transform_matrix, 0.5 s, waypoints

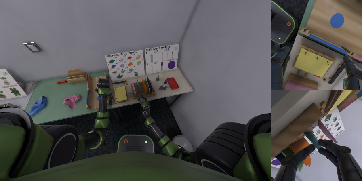R 525 -41 852, 92 36 -15, -22 80 56, 6, tips 0 -12 146, 12 11 147, -12 11 147. L 532 279 901, 0 0 -100, 82 57 0, 126, tips 0 75 145, 12 -74 147, -12 -74 147. Base. Head 2 58. Camera 101 2 1648, 52 1 -85, 3 -100 0
right matrix: -0.315 -0.221 0.923 0.525 0.483 0.800 0.357 -0.041 -0.817 0.558 -0.145 0.852; gripper: 0.006; thumb: 0.000 -0.012 0.146; index: 0.012 0.011 0.147; middle: -0.012 0.011 0.147
left matrix: -0.573 0.819 0.002 0.532 0.819 0.573 0.000 0.279 -0.001 0.002 -1.000 0.901; gripper: 0.126; thumb: 0.000 0.075 0.145; index: 0.012 -0.074 0.147; middle: -0.012 -0.074 0.147
base: 0.000 0.000 0.000
head: 0.027 1.018

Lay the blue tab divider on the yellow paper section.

right matrix: -0.168 -0.257 0.952 0.553 -0.040 0.966 0.254 -0.164 -0.985 0.005 -0.172 0.875; thumb: 0.000 -0.012 0.145
